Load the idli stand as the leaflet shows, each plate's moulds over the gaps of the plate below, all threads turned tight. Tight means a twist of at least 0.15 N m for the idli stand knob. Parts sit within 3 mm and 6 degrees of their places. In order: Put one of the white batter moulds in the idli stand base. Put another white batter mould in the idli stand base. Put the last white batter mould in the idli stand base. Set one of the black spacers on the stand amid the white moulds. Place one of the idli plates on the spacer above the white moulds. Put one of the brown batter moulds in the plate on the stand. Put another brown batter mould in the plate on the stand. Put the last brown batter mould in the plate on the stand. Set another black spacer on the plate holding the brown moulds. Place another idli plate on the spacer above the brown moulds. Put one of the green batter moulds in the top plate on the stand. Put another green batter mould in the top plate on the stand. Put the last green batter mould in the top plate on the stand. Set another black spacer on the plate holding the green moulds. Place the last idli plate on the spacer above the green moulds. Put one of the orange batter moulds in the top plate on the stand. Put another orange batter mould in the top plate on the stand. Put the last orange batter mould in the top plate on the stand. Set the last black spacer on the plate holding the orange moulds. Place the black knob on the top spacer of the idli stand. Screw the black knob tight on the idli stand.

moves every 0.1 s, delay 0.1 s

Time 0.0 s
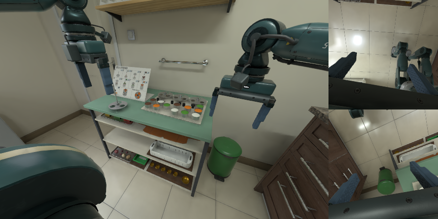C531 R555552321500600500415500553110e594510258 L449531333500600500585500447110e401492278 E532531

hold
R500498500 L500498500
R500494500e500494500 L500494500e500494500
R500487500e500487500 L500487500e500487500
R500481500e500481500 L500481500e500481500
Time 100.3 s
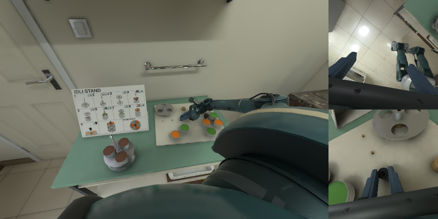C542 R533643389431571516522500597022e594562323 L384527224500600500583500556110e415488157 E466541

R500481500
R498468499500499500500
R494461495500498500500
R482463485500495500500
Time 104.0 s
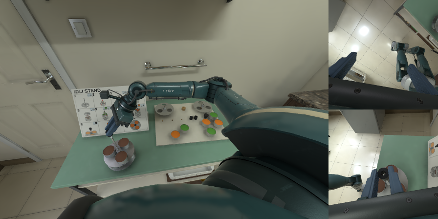C542 R444593319438571466452500587022e552557342 L384526224500600500583500556110e415488157 E466541

hold
R500502500
R500504500
R500506500
R500506500
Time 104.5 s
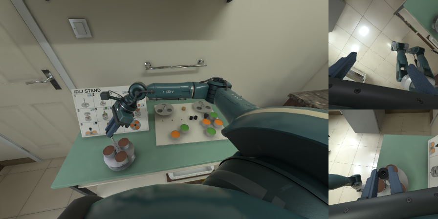C542 R444594319438571466452500587022e553557342 L384526224500600500583500556110e415488157 E466541

R500506499
hold
hold
hold
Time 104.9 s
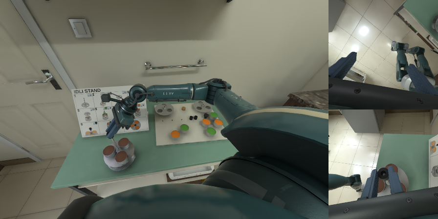C542 R444596319438571466452500588022e553558341 L384527224500600500583500556110e415488157 E466541

R500505500
R500512501
R500523501
R500532500
R500540500
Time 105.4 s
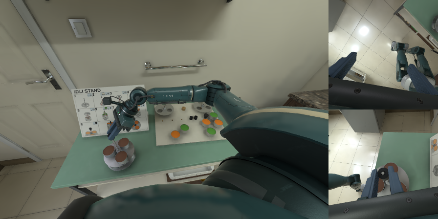C542 R444600319438571466451500587022e552560341 L384526224500600500583500556110e415488157 E466541

R500543501
R500540501
R500533501
R500524501
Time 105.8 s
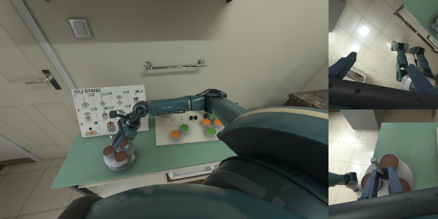C542 R444617319438571466451500587022e552568338 L384526224500600500583500556110e415488157 E466541

R500515501
R500507501
hold
hold
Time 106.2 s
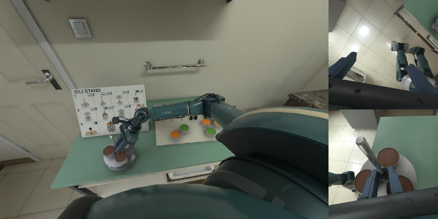C542 R444624319438571465451500587022e551572337 L384526224500600500583500556110e415488157 E466541

hold
R500500500500500500500
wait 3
R500500500500500500511
hold
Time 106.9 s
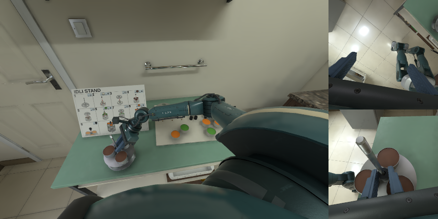C542 R444624319438571465451500587023e551572337 L384526224500600500583500556110e415488157 E466541

hold
R500500500
R502499501
R508495505
R516489510
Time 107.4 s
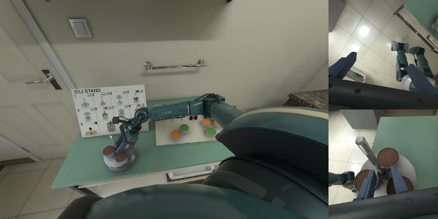C542 R444624319438571465451500587033e552571337 L384526224500600500583500556110e415488157 E466541

R526482518501502500500
R535482527500506500503
R540492539500512500500
R542503547500517500500
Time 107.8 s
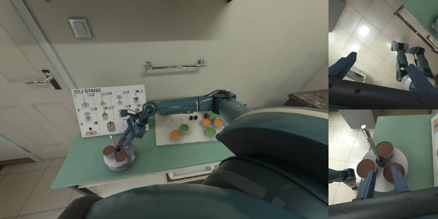C542 R454618327437571468455500589036e563567337 L384527224500600500583500556110e415488157 E466541

R542508551500519500500
R542508552500520500503
R541508552500520500500
R540508554500520500500
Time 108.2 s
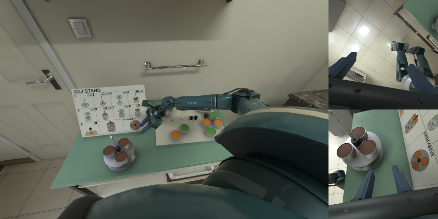C542 R470620345431571483476500597039e579563332 L384526224500600500583500556110e415488157 E466541

R538508557500520500500e517490493
R534508559500520500500
R531508562500520500500
R528509562500520500500
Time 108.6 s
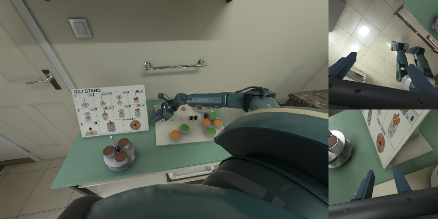C542 R486623367429571503505500600039e586560329 L384527224500600500583500556110e415488157 E466541

R526508564500520500500
R525508562500519500500
R524509559500519499500
R521511551500516499500
